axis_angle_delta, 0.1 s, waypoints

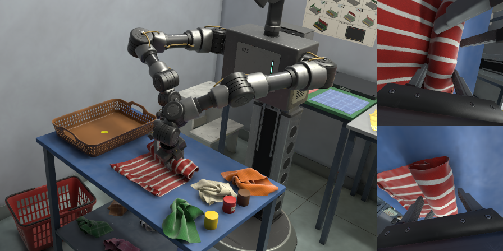R 524 -122 45, 27 23 -94, -96 14 -24, 84. L 551 -40 40, -48 -20 -86, -88 12 46, 59. Base. Camera 1591 918 947, -67 -58 -47, -68 73 7

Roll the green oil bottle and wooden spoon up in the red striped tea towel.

right position: 0.1 0.1 -0.6; rotation: -0.66 0.18 0.73 0.7
left position: -0.1 -0.1 0.0; rotation: 0.70 -0.71 0.04 0.3; gripper: 4.9
base: 0.0 0.0 -0.1
